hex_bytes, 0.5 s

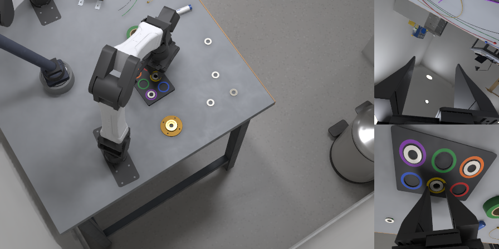R -83 1552 700, 5 100 7, -86 1 50, 28. L -284 1465 1104, 96 22 16, -22 30 93, 75. Camera 1574, 1 95 33, 100 -1 0

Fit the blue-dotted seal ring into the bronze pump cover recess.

4E46C57028027A282F8B7800800800800800800000
